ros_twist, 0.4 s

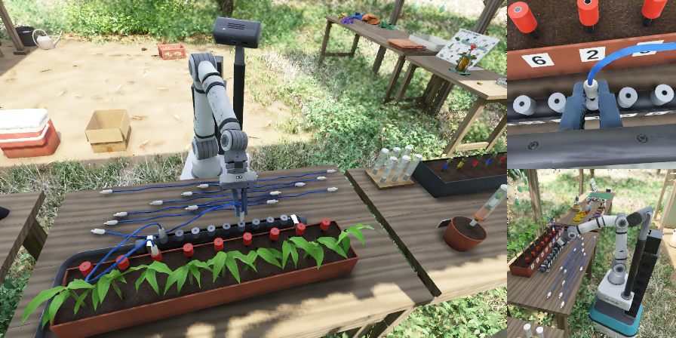R 579 200 106, 70 16 -70, 24 -97 1, 12. Base. Camera 1111 208 726, -77 3 -64, -2 100 6

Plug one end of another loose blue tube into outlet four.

twist: {linear: {x: 0.000, y: 0.000, z: -0.004}, angular: {x: 0.00, y: 0.00, z: 0.00}}
gripper: {position: 0.000}
cmd_vel: {linear: {x: 0.000, y: 0.000}, angular: {z: 0.000}}
